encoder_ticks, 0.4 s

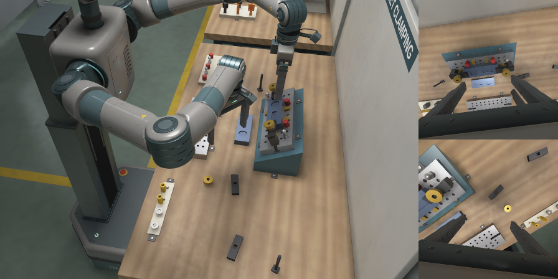R joints 105 36 -96 115 -78 87 -58, 529 -141 1038, 0 0 -100, -69 -73 0, 128. L joints 110 9 -93 67 -72 98 -122, 681 9 1150, 0 0 -100, 0 -100 0, 128. Torso joints 700. Base. Camera 616 -1038 1936, -11 68 -72, 98 17 1
3245,2455,952,3357,1163,3039,1386,128,3294,2152,990,2808,1224,3159,664,128,700,0,0,2048

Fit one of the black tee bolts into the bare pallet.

3254,2468,959,3342,1175,3054,1353,88,3294,2184,986,2851,1225,3152,708,88,700,0,0,2048
